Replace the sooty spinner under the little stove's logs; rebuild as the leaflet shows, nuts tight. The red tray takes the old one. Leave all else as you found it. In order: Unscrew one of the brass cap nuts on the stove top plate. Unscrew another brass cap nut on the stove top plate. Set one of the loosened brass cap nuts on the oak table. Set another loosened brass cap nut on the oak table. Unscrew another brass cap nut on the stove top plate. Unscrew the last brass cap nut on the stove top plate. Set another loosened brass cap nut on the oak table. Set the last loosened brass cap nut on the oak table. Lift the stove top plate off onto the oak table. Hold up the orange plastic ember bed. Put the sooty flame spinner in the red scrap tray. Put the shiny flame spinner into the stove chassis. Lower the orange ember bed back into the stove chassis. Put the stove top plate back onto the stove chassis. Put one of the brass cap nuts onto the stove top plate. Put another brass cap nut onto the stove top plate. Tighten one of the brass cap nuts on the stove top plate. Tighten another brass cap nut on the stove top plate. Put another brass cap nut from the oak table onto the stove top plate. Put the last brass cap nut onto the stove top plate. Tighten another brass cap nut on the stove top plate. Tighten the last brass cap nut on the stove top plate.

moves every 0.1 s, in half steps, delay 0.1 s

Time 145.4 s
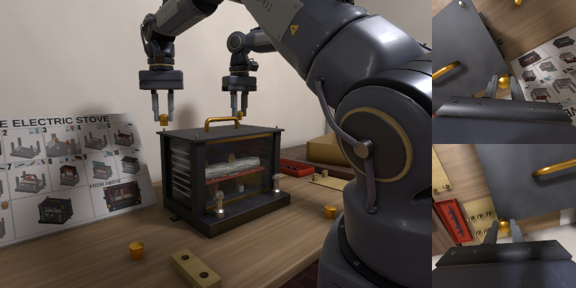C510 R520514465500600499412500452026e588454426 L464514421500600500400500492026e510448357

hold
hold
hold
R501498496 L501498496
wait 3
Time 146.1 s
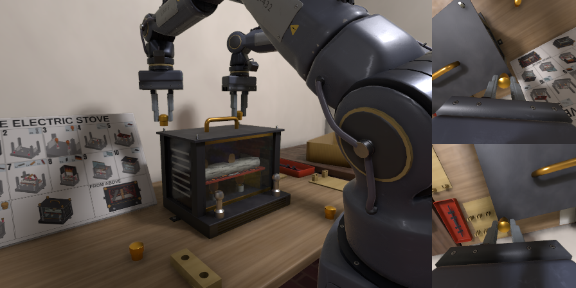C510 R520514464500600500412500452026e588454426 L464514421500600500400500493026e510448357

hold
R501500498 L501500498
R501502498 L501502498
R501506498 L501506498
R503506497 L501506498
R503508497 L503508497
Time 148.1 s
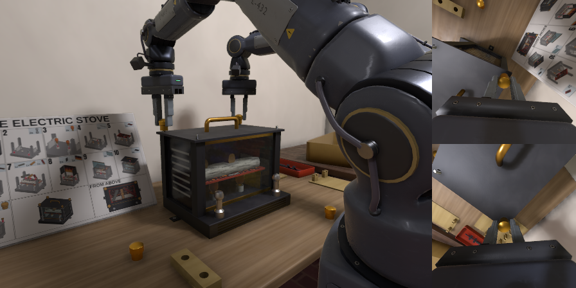C510 R519517464500600500403500522026e587453424 L464517421500600500421500561026e507448355

R501500498500620500500 L501502498500620500500
R501500498500618500500 L501502498500618500500
R501500498500618500500 L501502498502618501500
R501500498500618500500 L501502498500618500500
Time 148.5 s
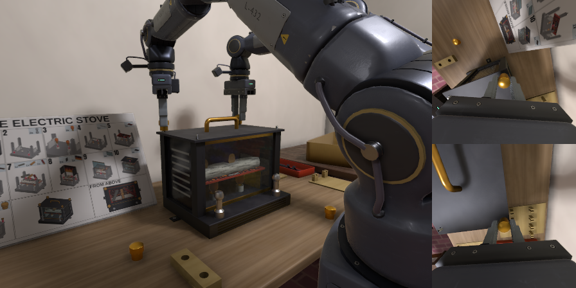C510 R519517464500600500451500587026e585451421 L464517421500600499491501600026e503449353

R501500498500618500500 L501502498500618500500
R501500498500616500500 L501502498501618498500e476512488
R501500498499620502500 L501502498500620500500
R501500498499620502500 L501502498500620500500
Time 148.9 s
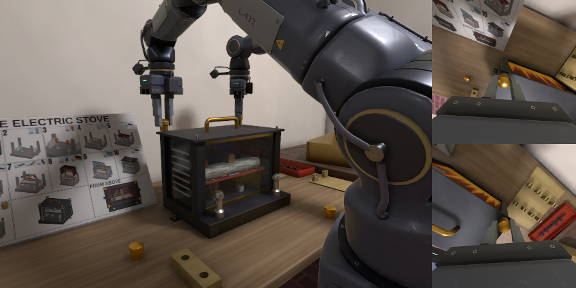C510 R519517464500600500531500595026e583450418 L464517421500600500568500573026e500450351

R501500498500616500500 L501502498501618498500
R501500498500620500500 L501502498501620498500
R501500498499620502500 L501502498500620500500
R501500498500620500500e479502481 L501502498500620500500
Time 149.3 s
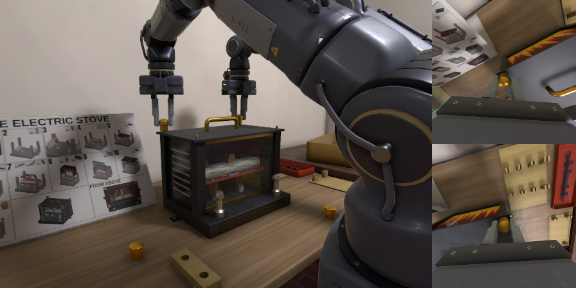C510 R519517464500600500591500541026e580449415 L464517421500600500600500499026e497451349

R501500498500618500500 L501502498500618500500
R501500498500620500500 L501502498500620500500
R501500498500616500500 L501502498500616500500
R501500498502616501500 L501502498500618500500
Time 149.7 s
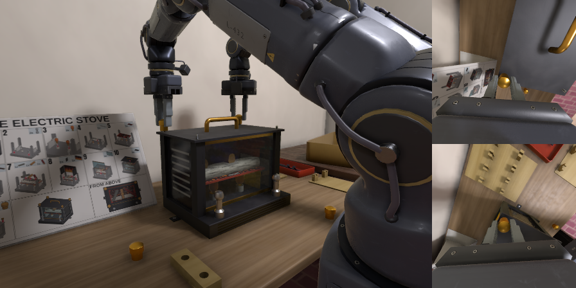C510 R520517464500600500586500450026e576449411 L464517421500600500558500418026e493453348

R501500498502618501500 L501502498500620500500
R501500498500616500500 L501502498500618500500
R501500498500618500500 L501502498500618500500
R501502498500612500510 L501502498500612500510
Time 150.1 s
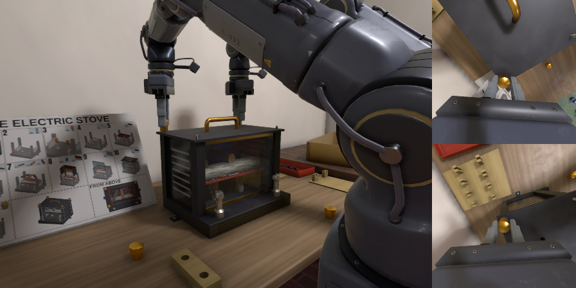C510 R520517464500600500532500405026e574449409 L464517421500600500489500401026e491455347

R501500498500574500500 L501502498500572500500
R501500498500532500500 L501502498500532500500
R501500498500508500500 L501500498500508500500
R503498500500494500500 L503498497500494500500
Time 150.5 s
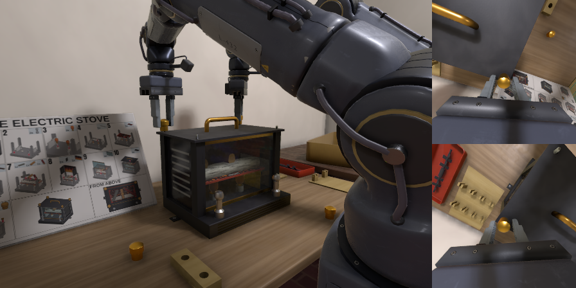C510 R519517464500600500478500403036e572450407 L464518421500600500439500421036e490456346

R504498498502454501500 L503498497500454500500
R503500500502412501500 L503498500500412500500e503500505
R501498498500386500500 L503498500500388500500
R501498498500382500500 L501498498500380500500
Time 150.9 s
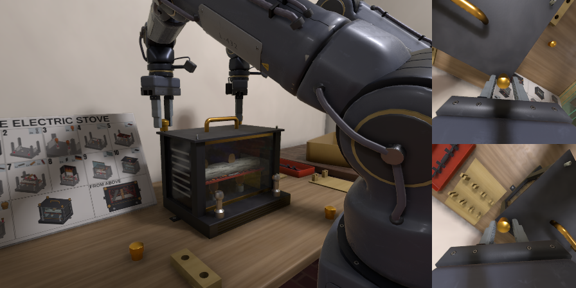C510 R520518464500600500507500400036e573449407 L464518421500600500464500407036e490456346

R503498500500380500500 L501498498500380500500
R504498498500382500500 L503496500500382500500
R501498498500380500500 L503498500500380500500
R501500498500382500500 L504498498500382500500
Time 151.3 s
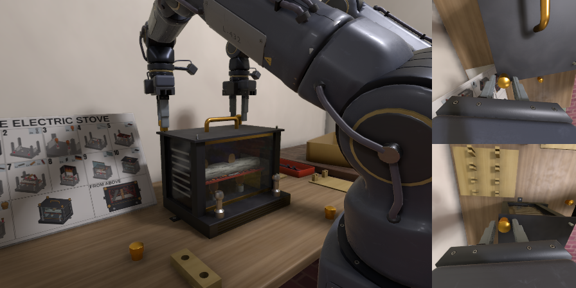C510 R519517464500600500579500438036e576449411 L464518421500600500546500411036e493454347

R503498500500382500500 L503500497500382500500
R504498498500382500500 L501500498500382500500
R501498498500382500500 L501498498500382500500
R501500498500382500500 L501498498500382500500
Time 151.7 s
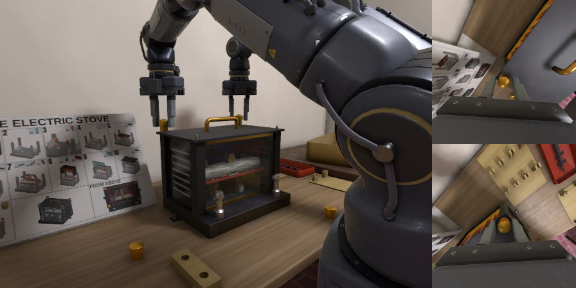C510 R519517464500600500599500517036e580449414 L464518421500600500597500474036e496452349

R501500498500384500500 L501498498500382500500
R504500498500382500500 L501498498500380500500
R501498498500382500500 L503498500500384500500
R501498498500382500500 L503498500500384500500
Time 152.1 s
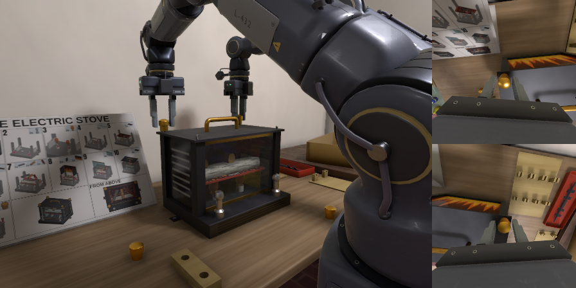C510 R520518464500600500544500590036e583450418 L464518421500600500577500563036e500450351

R501498498502382501500 L501498498500382500500e508504509
R504498498500382500500 L503498497500380500500
R503498497500380500500 L503500497501380498500
R501498498500380500500 L503498500501382498500
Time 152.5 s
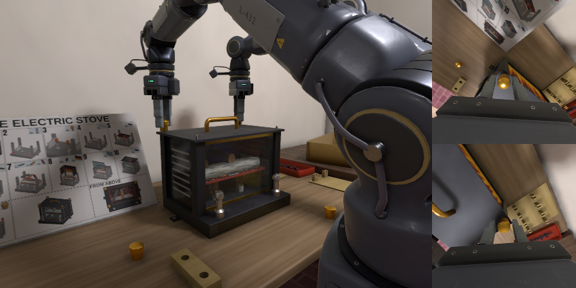C510 R520517464500600500474500596036e585451420 L464518421500600500516500599036e502449352

R501500498500384500500 L501498498500384500500
R501500498500382500500 L501498498500380500500
R501500498500382500500 L501500498500382500500
R501498498500380500500 L503500497500382500500
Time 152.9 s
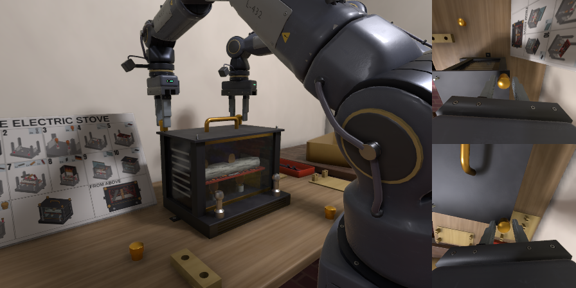C510 R519518464500600500407500536036e587453424 L464517421500600500430500571036e506448355

R503498500500380500500 L503498497500380500500
R504498498500392500464 L501498498500390500464
R503498497500426500500 L501498498500426500500
R501500498499466502500 L501498498500466500500
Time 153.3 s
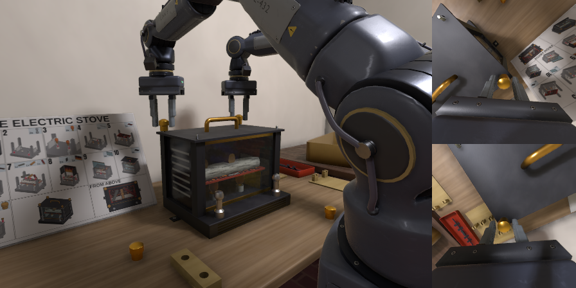C510 R520517464501600500406501466036e588454426 L464518421500600500400500508036e509448356

hold
R501498498500498500500
L501498498500500500500
hold
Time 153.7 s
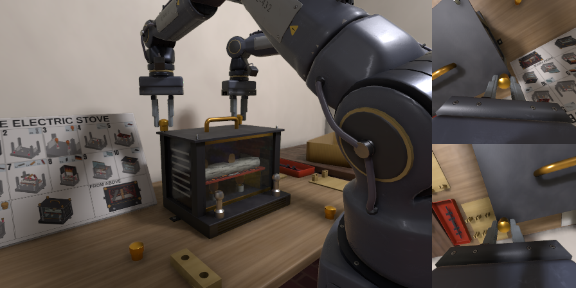C510 R519517464500600499412500452026e588455427 L464518421500600500400500493026e509448357

hold
hold
R501498498502548501500 L501498498500546500500
R501498498500594500500 L501498498500594500500
R501498498500616500500 L501498498500618500500
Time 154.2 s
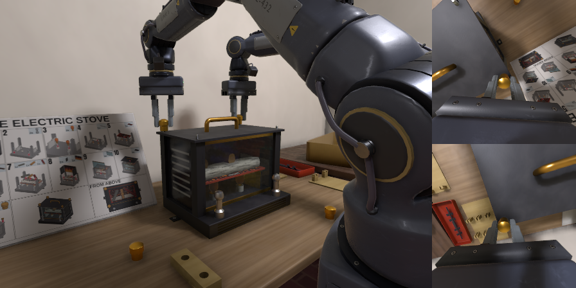C510 R519517464500600499404500471026e588454426 L464518421500600500401500514026e508448356

R501498498500616500500 L501498498500616500500
R501498498501618498500 L501498498500618500500
R501498498500620500500 L501498498500620500500
R501498498500618500500 L501498498500618500500
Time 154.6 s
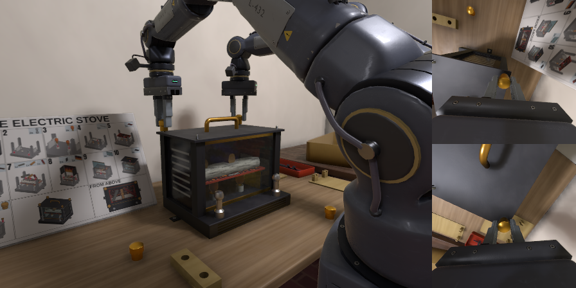C510 R520518464500600500409500542026e587452423 L464518421500600500435500576026e505449355

R501498498500618500500 L501498498500618500500
R501498498500620500500 L501498498501620498500
R501498498500618500500 L501498498501618498500
R501498498500616500500 L501498498502616501500
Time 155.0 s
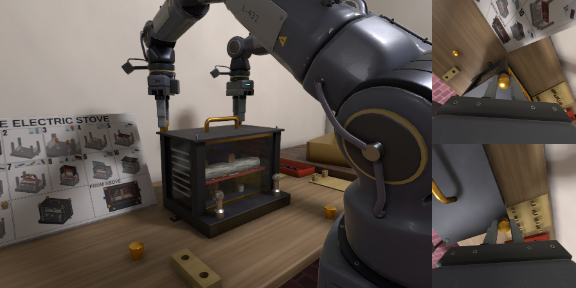C510 R520518464500600500470500596026e585451420 L464518421500600499513501599026e502449353

R501498498500620500500 L501498498502620501500
R501498498500618500500 L501498498500616500500
R501498498500620500500 L501498498500618500500
R501498498499618502500 L501498498501618498500
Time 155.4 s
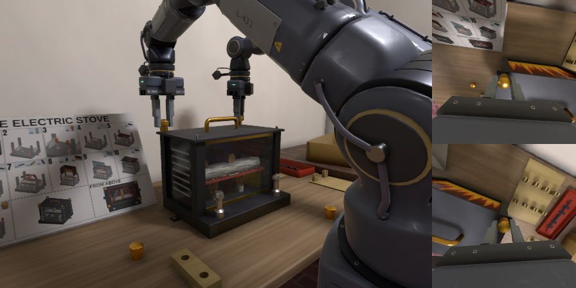C510 R520518464500600500551500586026e582449417 L464518421500600499582501557026e499450351

R501498498500618500500 L501498498501618498500
R501498498500618500500 L501498498500618500500e478514492
R501498498499620502500 L501498498500620500500
R501498498500618500500 L501500498501618498500
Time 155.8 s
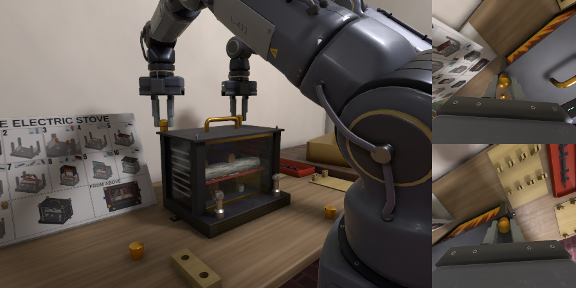C510 R520518464500600500599500510026e579449413 L464518421500600500595500468026e495453349

R501498498500620500500 L501500498500620500500
R501498498502618501500 L501498498500618500500
R501498498500618500500 L501498498500618500500
R501498498500618500500e478508482 L501498498500618500500
